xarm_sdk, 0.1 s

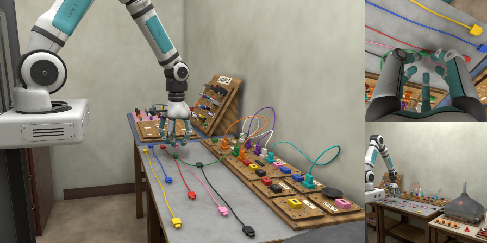R 472 136 65, -1 -1 -100, 56 83 -1, 44, tips 0 -30 146, 28 -9 146, 18 24 146, -17 24 146, -29 -10 147. Base. Camera 237 -888 373, 24 95 -22, 97 -24 0
arm.set_servo_cartesian([472.4, 136.0, 65.4, -179.3, -0.1, 145.8])
arm.set_gripper_position(234)
arm.move_thumb(0.0, -29.6, 146.3)
arm.move_index(28.1, -8.9, 146.5)
arm.move_middle(17.7, 24.1, 146.2)
arm.move_ring(-17.4, 24.1, 146.3)
arm.move_little(-29.1, -9.7, 146.8)
base.move(0.0, 0.0, 0.0)

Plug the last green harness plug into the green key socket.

arm.set_servo_cartesian([471.6, 133.9, 65.4, -179.2, -0.3, 126.5])
arm.set_gripper_position(237)
arm.move_thumb(0.0, -29.8, 146.4)
arm.move_index(28.2, -8.9, 146.1)
arm.move_middle(17.9, 24.2, 146.2)
arm.move_ring(-17.2, 24.7, 146.1)
arm.move_little(-28.9, -9.7, 146.9)
base.move(-0.1, 0.0, 0.0)
